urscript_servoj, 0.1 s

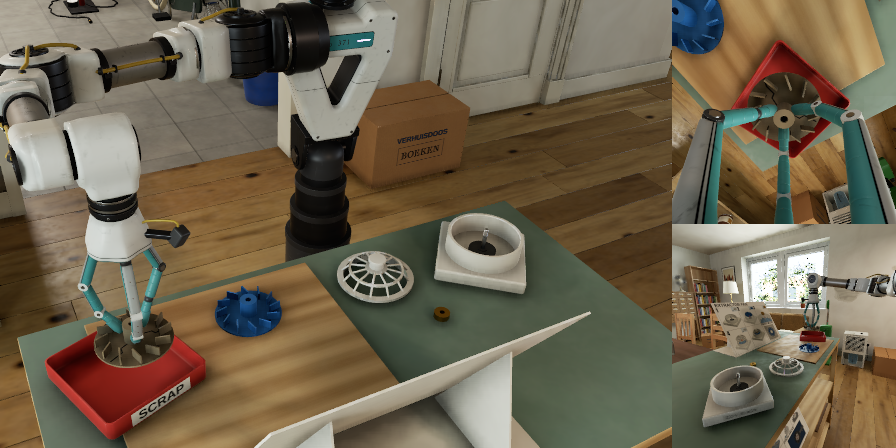R joints 105 78 -89 82 -90 99 -118, 514 -520 108, 0 1 -100, 53 -85 0, 21, tips 0 -16 199, 15 9 199, -15 8 199. Torso joints 260. Camera 1292 -591 826, -73 36 -58, 40 91 6
servoj([1.8320, 1.3675, -1.5449, 1.4339, -1.5653, 1.7349, -2.0580])
rq_move(224)
set_thumb([0.000, -0.016, 0.199])
set_index([0.015, 0.009, 0.199])
set_middle([-0.015, 0.008, 0.199])
set_torso([0.260])

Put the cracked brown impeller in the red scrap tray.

servoj([1.7981, 1.3784, -1.5521, 1.4017, -1.5786, 1.6904, -2.0590])
rq_move(247)
set_thumb([0.000, 0.001, 0.194])
set_index([-0.003, -0.005, 0.191])
set_middle([0.005, -0.007, 0.190])
